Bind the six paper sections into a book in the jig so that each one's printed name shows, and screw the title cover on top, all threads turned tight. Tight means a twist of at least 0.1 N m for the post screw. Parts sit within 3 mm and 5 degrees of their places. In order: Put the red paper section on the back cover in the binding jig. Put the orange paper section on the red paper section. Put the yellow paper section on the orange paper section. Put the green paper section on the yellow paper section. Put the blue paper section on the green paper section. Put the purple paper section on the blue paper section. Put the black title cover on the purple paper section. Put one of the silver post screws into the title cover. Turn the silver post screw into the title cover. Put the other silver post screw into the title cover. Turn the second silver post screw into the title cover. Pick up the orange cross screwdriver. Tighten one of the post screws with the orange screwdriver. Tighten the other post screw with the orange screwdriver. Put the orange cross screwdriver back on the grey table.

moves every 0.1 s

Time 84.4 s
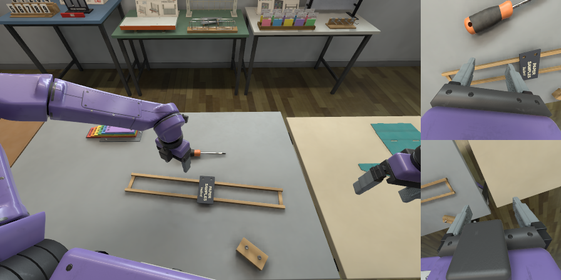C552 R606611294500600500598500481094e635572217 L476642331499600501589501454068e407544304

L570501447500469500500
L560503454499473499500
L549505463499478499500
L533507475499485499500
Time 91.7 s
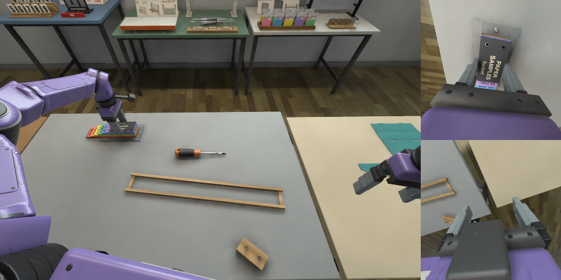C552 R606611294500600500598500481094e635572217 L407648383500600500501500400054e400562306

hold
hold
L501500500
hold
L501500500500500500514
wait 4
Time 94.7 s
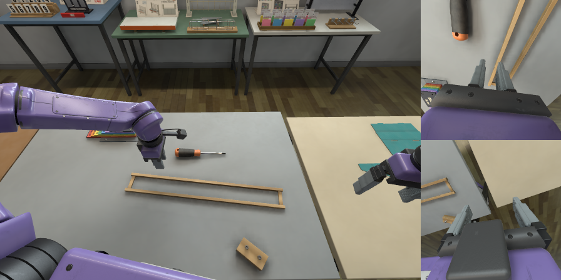C552 R606611294500600500598500481094e635572217 L461642332499600501497500400026e396546296

L565500438500502499500
L565500438
L565501438499502499500
L566500438
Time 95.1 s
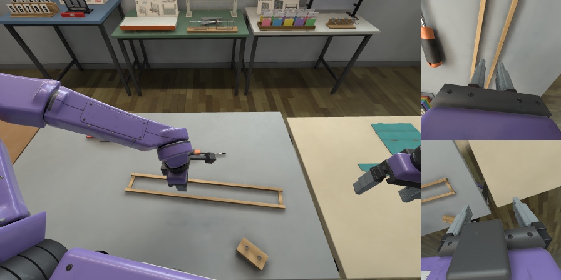C552 R606611294500600500598500481094e635572217 L482642312499600501496501400026e410542304

L566500438499502499500
L566500438
L566501438
L564501439499501499500e580504510
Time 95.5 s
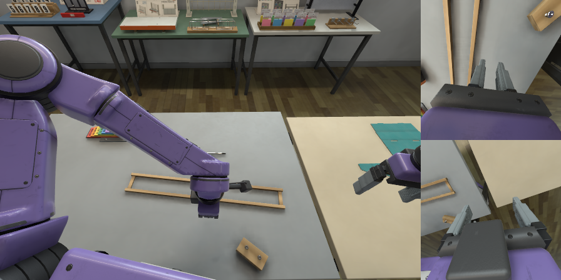C552 R606611294500600500598500481094e635572217 L503642292499600501494501400026e433541311

L562500442499502499500
L555500448
L548500455
L537502465
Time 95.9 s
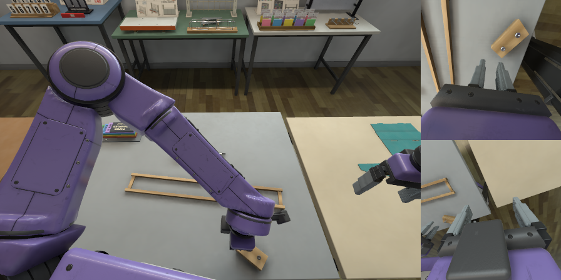C552 R605612294500600500598500481094e635572217 L520642275499600501493501400026e457543311

L527503475
L517505484
L509506492
L504505496
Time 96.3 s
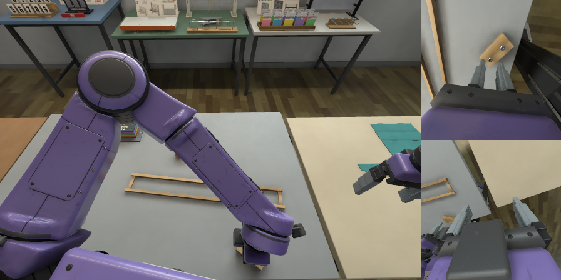C552 R606612294500600500598500481094e635572217 L526644270499600500493500400026e466546310

L501504499
hold
L500501500
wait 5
L500502501
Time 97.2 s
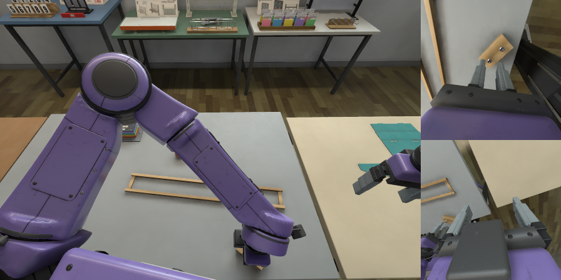C552 R606611294500600500598500481094e635572217 L526645270500600500493500400026e466547310

L501505501
L501511502
L501515502
L501514502
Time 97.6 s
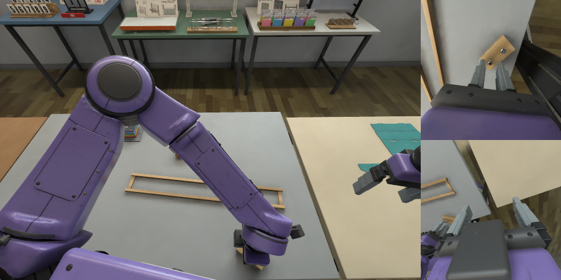C552 R606611294500600500598500481094e635572217 L527647270500600500493500400026e468548310

L501511501
hold
L500503500500501500474
hold
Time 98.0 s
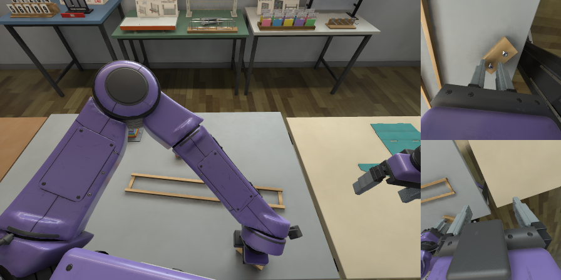C552 R606611294500600500598500481094e635572217 L527650271500600500493500400014e469550310

hold
hold
L500499500
L500496500
L500490500
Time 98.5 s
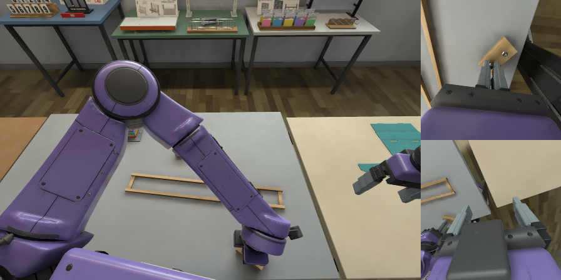C552 R606612294500600500598500481094e635572217 L527650270500600500492500400009e469550310

L499482500
L499476501500499500500
L498476501500498500500
L496480504500495500500
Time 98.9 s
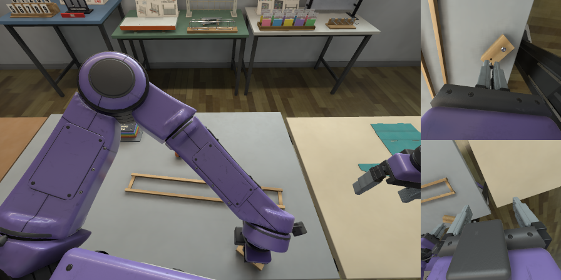C552 R606611294500600500598500481094e635572217 L527643271500600500493500400009e466546310

L491487510500490500500
L484494518500483500500e477493503
L474498528500472500500e465494506
L465500538500462500500e454495507
